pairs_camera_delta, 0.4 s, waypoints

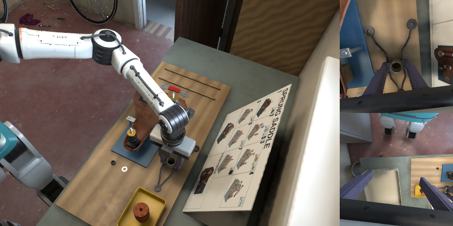R -395 143 479, -2 58 81, 61 -64 47, 128. L 4 167 910, -2 58 81, 89 38 -25, 47. Base. Camera 870, 2 -58 -81

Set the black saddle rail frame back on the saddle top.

R: position x=+0 y=+0 z=+0 | L: position x=-7 y=-99 z=-111 rotation rx=+0.0 ry=+0.1 rz=+0.0 grip=-12 | base forward=+0 left=+0 turn_left=+0.0
